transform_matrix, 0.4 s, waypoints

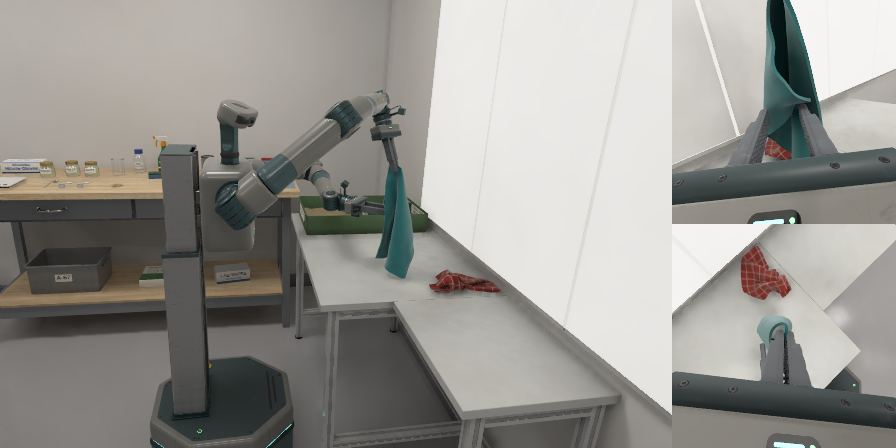R 659 -18 1203, 23 -31 -92, -80 -60 0, 3. L 660 7 1031, 78 -62 0, -62 -78 0, 45. Base. Camera 79 -1640 1536, 21 93 -31, 98 -20 4
right matrix: 0.554 -0.800 0.229 0.659 -0.739 -0.599 -0.308 -0.018 0.384 0.001 -0.923 1.203; gripper: 0.003
left matrix: 0.002 -0.620 0.785 0.660 0.002 -0.785 -0.620 0.007 1.000 0.002 0.000 1.031; gripper: 0.045
base: 0.000 0.000 0.000

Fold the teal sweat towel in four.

right matrix: 0.551 -0.802 0.229 0.658 -0.741 -0.597 -0.308 -0.019 0.384 0.001 -0.923 1.202; gripper: 0.000
left matrix: 0.002 -0.621 0.784 0.661 0.000 -0.784 -0.621 0.006 1.000 0.002 -0.001 1.031
